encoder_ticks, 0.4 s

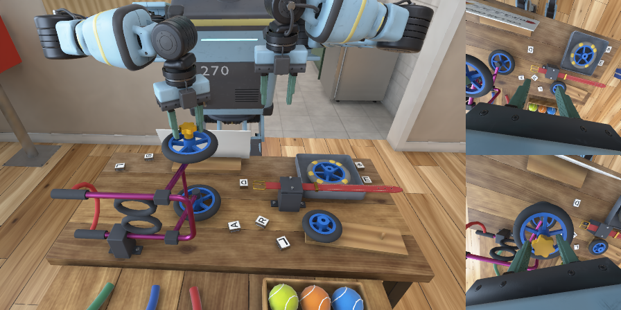R joints 124 28 -90 101 -79 93 -134, 469 -95 1058, 0 1 -100, -46 89 1, 49. L joints 125 33 -80 113 106 -102 81, 409 119 1108, 0 1 -100, 2 100 1, 50. Torso joints 443. Base. Camera 1026 21 1407, -80 -1 -61, -1 100 -1
3461,2368,1027,3201,1152,3107,524,49,3468,2424,1143,3329,3259,886,2972,50,443,0,0,2048

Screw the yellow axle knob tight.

3461,2368,1027,3201,1152,3106,525,5,3468,2424,1142,3329,3259,886,2972,50,443,0,0,2048
